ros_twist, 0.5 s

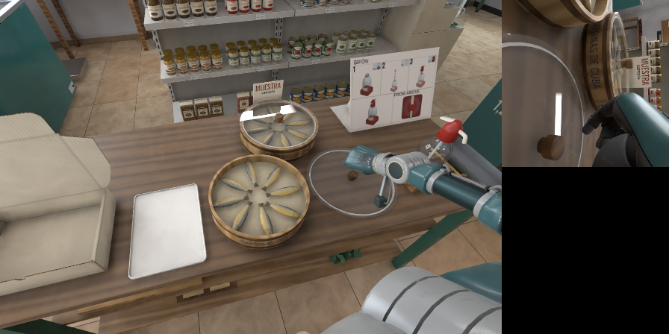R 423 -599 878, 29 -53 -80, 87 50 -1, 29, tips 15 17 125, 15 77 126, 6 44 74, -10 40 66, -21 39 60. Base. Camera 120 -43 1497, 58 -30 -76, -47 -88 0

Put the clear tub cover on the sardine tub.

twist: {linear: {x: 0.002, y: -0.005, z: -0.058}, angular: {x: 0.00, y: 0.00, z: 0.02}}
gripper: {position: 0.029}
thumb: {thumb_x: 0.000, thumb_y: 0.000, thumb_z: 0.000}
index: {index_x: 0.000, index_y: 0.000, index_z: 0.000}
middle: {middle_x: 0.000, middle_y: 0.000, middle_z: 0.000}
ring: {ring_x: 0.000, ring_y: 0.000, ring_z: 0.000}
little: {little_x: 0.000, little_y: 0.000, little_z: 0.000}
cmd_vel: {linear: {x: 0.000, y: 0.000}, angular: {z: 0.000}}
